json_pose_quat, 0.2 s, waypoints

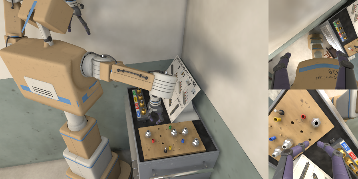R 146 -490 104, 0 1 -100, 22 98 1, 21, tips 0 -19 146, 0 18 147. L 296 60 534, 0 0 -100, 0 -100 0, 126, tips 0 75 146, 0 -74 147. Base. Camera -552 -729 941, 69 36 -63, 42 -91 -6
{"right": {"position": [0.146, -0.490, 0.104], "rotation": [0.001, 0.109, 0.994, 0.005], "gripper": 0.021, "thumb": [0.000, -0.019, 0.146], "index": [0.000, 0.018, 0.147]}, "left": {"position": [0.296, 0.060, 0.534], "rotation": [0.000, -1.000, 0.000, 0.001], "gripper": 0.126, "thumb": [0.000, 0.075, 0.146], "index": [0.000, -0.074, 0.147]}, "base": [0.000, 0.000, 0.000]}

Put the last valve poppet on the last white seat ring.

{"right": {"position": [0.102, -0.529, 0.101], "rotation": [0.000, 0.135, 0.991, 0.001], "thumb": [0.000, -0.020, 0.146], "index": [0.000, 0.019, 0.147]}, "left": {"position": [0.295, 0.060, 0.535], "rotation": [0.000, -1.000, 0.000, 0.000]}}
